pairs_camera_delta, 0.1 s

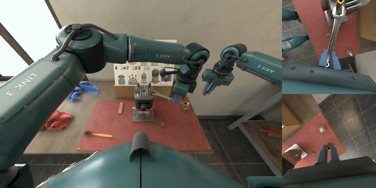R 362 -15 518, 0 70 72, 94 25 -25, 12. L 165 28 439, 1 69 72, 50 -63 60, 12. Base. Head 0 46. Camera 592, 0 -70 -72

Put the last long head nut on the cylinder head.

R: position x=+0 y=+0 z=+0 grip=-12 | L: position x=-5 y=-1 z=+1 rotation rx=+0.0 ry=-0.1 rz=+0.0 grip=-12 | base forward=+0 left=+0 turn_left=+0.0
